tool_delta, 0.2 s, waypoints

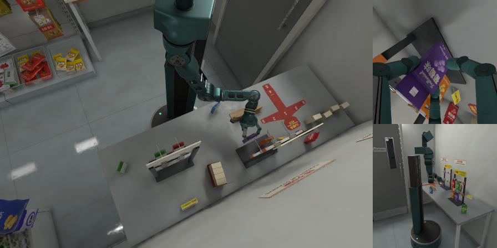R 453 1107 348, 25 82 -52, 59 29 75, 55, tips 0 -38 152, 26 15 151, -34 20 152. Base. Camera 1226, 6 94 35, 100 -7 0

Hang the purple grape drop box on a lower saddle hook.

R498499501500500500485t500507499i500500500m508495498 B500500500
